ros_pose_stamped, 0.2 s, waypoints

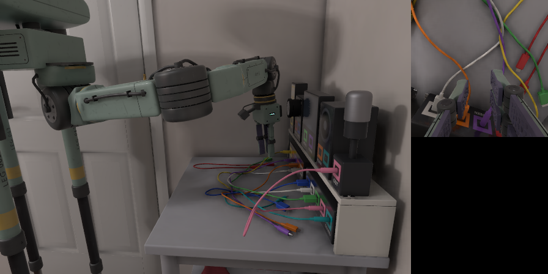R 740 183 92, 9 3 -100, -37 93 0, 27. Base. Camera 659 -620 350, -14 96 -26, 99 13 -4
pose: {position: {x: 0.7396, y: 0.1826, z: 0.0920}, orientation: {x: -0.188, y: 0.981, z: 0.008, w: 0.046}}
gripper: {position: 0.0269}
base: {forward: 0.0000, left: 0.0000, turn_left: 0.000}

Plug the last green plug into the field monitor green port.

pose: {position: {x: 0.7395, y: 0.2415, z: 0.0895}, orientation: {x: -0.233, y: 0.972, z: 0.010, w: 0.041}}
base: {forward: 0.0001, left: 0.0000, turn_left: 0.000}
